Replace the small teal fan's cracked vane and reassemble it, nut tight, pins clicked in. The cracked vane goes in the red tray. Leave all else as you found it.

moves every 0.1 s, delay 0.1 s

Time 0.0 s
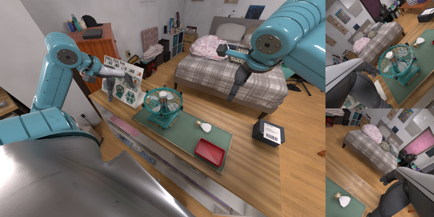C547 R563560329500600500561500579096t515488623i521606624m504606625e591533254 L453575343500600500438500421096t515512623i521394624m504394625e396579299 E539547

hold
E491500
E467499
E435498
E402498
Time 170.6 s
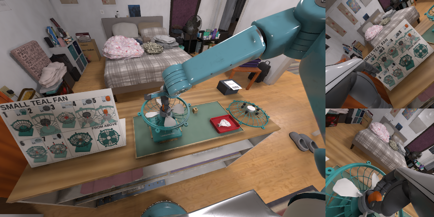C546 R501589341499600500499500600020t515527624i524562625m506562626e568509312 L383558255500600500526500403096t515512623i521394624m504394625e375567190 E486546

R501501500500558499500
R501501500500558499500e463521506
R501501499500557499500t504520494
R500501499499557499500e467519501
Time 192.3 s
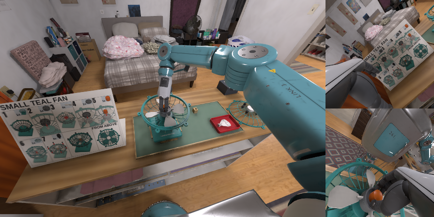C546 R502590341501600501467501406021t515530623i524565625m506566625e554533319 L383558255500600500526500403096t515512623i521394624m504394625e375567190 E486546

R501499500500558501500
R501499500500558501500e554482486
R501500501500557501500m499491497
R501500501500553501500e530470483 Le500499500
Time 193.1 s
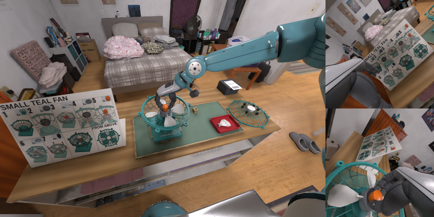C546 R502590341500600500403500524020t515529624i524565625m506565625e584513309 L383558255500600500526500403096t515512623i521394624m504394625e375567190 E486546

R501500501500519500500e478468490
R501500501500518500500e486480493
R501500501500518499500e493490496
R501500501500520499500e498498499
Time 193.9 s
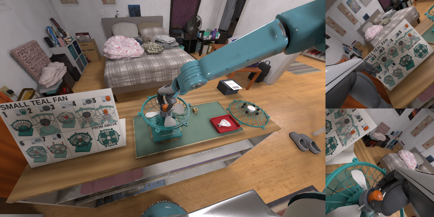C546 R502590340500600500440501580020t516529624i524565625m506564625e578504307 L383558255500600500526500403096t515512623i521394624m504394625e375567190 E486546

R500500501500553500500
R500500501500557500500
R500500501501558500500
R500500501501557499500e448502504
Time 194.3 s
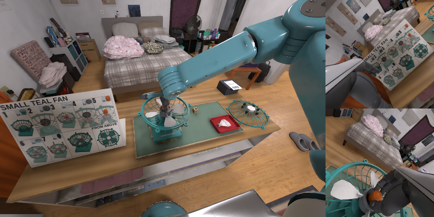C546 R501590341499600500512500599020t515529624i524564625m506564625e568512313 L383558255500600500526500403096t515512623i521394624m504394625e375567190 E486546

R500500501500557499500
R500500501500557499500
R500500501500558500500e463514500
R500500501500558500500e466513498
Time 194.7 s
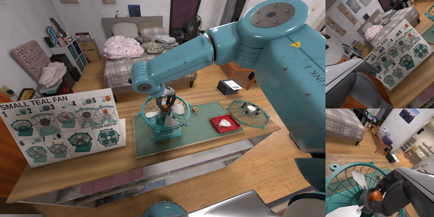C546 R501590341500600500581500559020t514529624i524564625m506564625e549515314 L383558255500600500526500403096t515512623i521394624m504394625e375567190 E486546

R500500501500556500500
R500499501500547500500
R500500501500536500500e484510499
R500500500500520500500
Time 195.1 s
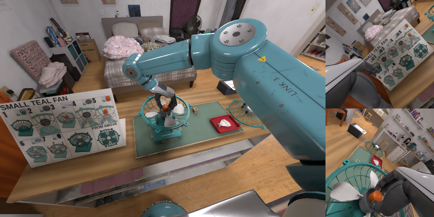C546 R501590341500600500599500489020t514529624i524564625m506564625e538522314 L383558255500600500526500403096t515512623i521394624m504394625e375567190 E486546

R500499500500507500500
Rt502515496i499493498m500494498
Rt502512497i499494498m500496498
hold
R500500501500499500500t501506499i499497499m500498499
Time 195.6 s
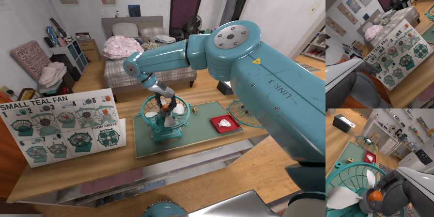C546 R501590341500600500597500477021t514529624i524564625m506565625e535523314 L383558255500600500526500403096t515512623i521394624m504394625e375567190 E486546

R500500500500496500500t500501500i500499500m500499500
R500499500500488500500t500499500i500501500m500501500
R500500500500477500500t500499500i500501500m500501500
R500500500500465500500t500498500i500502500m500502500
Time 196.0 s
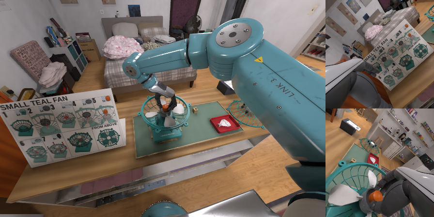C546 R501590341500600500599500490024t514527624i524565625m506566625e536522314 L383558255500600500526500403096t515512623i521394624m504394625e375567190 E486546

R500500500500453500500t500498500i500503500m500503500e518479498
R500500500500446500500t500496500i500503500m500503500
R501500499499443500500t500497500e534488502
R501501499499443500500t500499500i500502500m500502500
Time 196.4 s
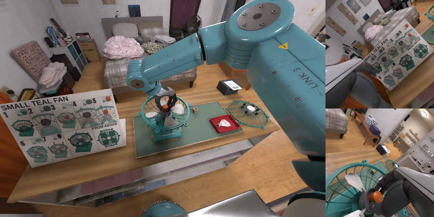C546 R501591341501600500583499556030t514524624i524568625m506569625e543515314 L383559255500600500526500403096t515512623i521394624m504394625e375568190 E486546

R501500500500444501500
R500499500500444501500i500502500
R501500499499444500500i500501500
R501501500499443500500e553504493
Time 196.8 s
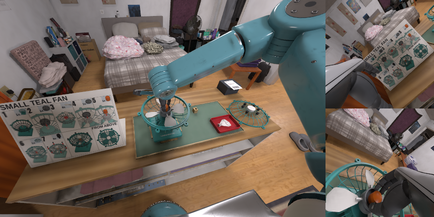C546 R501590341500600500514500599032t514524624i524570625m506570625e562512314 L383558255500600500526500403096t515512623i521394624m504394625e375567190 E486546

R501501501499443500500t501500500m501500500
R501500500500448501500e542504489
R501501500499456501500
R501501501499461500500
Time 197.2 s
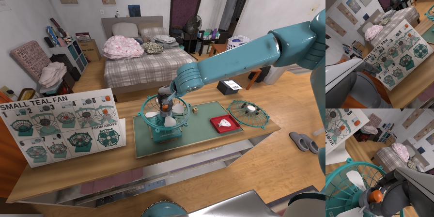C546 R502590340501600501440500580032t515524624i524570625m506570625e582514311 L383558255500600500526500403096t515512623i521394624m504394625e375567190 E486546

R501500502499464500500
R501500502500467501500e509515501
R500500502500468501500e512530505
R500501501500468500500e508539507
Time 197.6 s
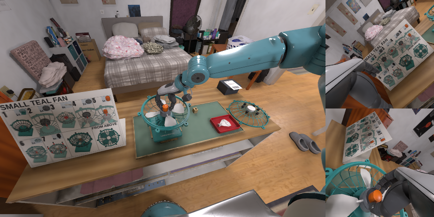C546 R502590341500600500409500541032t515524624i524570625m507570625e588516309 L383558255500600500526500403096t515512623i521394624m504394625e375567190 E486546

R500501501500463500500e501545509
R500500500500458500500e491547511
R500500500499453500500
R500500500500448500500
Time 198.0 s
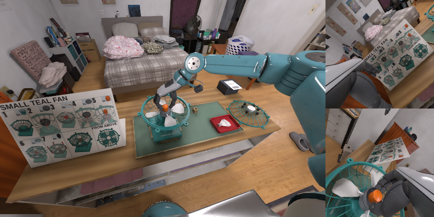C546 R502590341501600500401501487032t515524624i524570625m507570625e588534313 L383558255500600500526500403096t515512623i521394624m504394625e375567190 E486546

R499500500500444501500
R499500501500442500500
R498500501500442500500e436497510
R498500500501443499500
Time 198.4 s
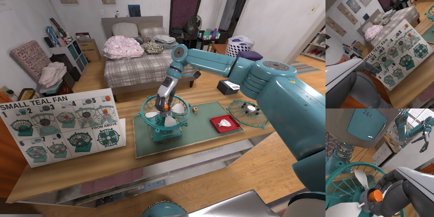C546 R502590341499600499441499419032t515524624i524570625m507570625e571542318 L383558255500600500526500403096t515512623i521394624m504394625e375567190 E486546

R499499500502443499500
R499500500502442499500e444491495
R499499501501446499500e452481492
R499499501501456498500t500499500e465478491
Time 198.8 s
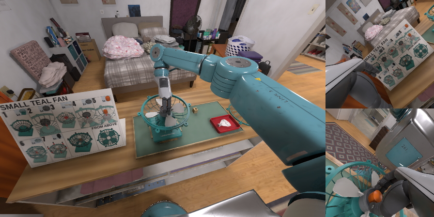C546 R501591341498600499519499402032t515524624i524570625m507570625e546540318 L383558255500600500526500403096t515512623i521394624m504394625e375567190 E486546

R500499502502468498500
R501499502502484499500e491491498
R501500501501495499500
hold
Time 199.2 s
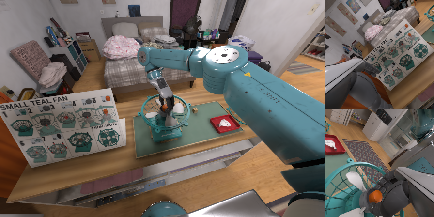C546 R501590341500600500554500416033t515523624i524570625m507570625e537533316 L383558255500600500526500403096t515512623i521394624m504394625e375567190 E486546

hold
R500499500500503500500t500501500i500498500m500498500
R500499500500507500500t500504500i500495500m500495500
R500500500500517500500i500495500
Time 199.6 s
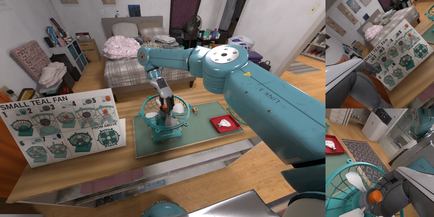C546 R501590341500600500552500415031t515523624i524569625m507569625e536533316 L383558255500600500526500403096t515512623i521394624m504394625e375567190 E486546

R500500500501529500500t500504500i500495500m500495500
R501500500501542500500t500504500i500499500m500499500e530499506
R501500501500552500500
R500500501500556501500t500504499i499496499m500496499e552495505
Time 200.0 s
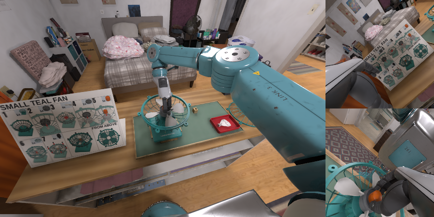C546 R502590341501600501507501400024t515527624i524566626m507567626e543534317 L383558255500600500526500403096t515512623i521394624m504394625e375567190 E486546

R501500500500557501500t502517495i498489497m499489496
R501499500500558501500t503528489i497482494m499483493e562490496
R501499500500558501500t505532486i497481493m499482492
R501499500500558501500t505533486i497480493e552482487
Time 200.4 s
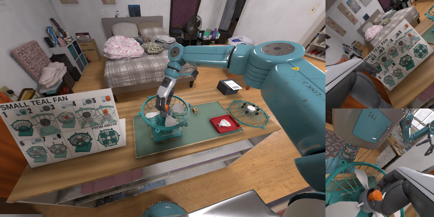C546 R502590341501600501431501428020t515530624i524565625m506564625e566531318 L383558255500600500526500403096t515512623i521394624m504394625e375567190 E486546

R501499500500557501500m499483492
R501499499500552501500i497481493
R500499500500547500500e512460484
R500500500500540500500
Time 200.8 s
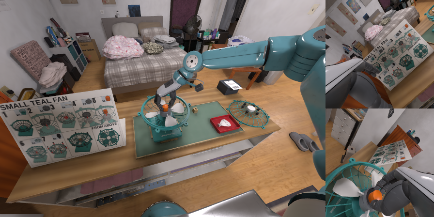C546 R502590341501600500400501498019t514530624i525564625m507564625e584522312 L383558255500600500526500403096t515512623i521394624m504394625e375567190 E486546

R500499499501529500500
R500499500501521500500
R501500500500519500500e479469490
R501500500500519500500t505527489i497484495m499486494e486481493
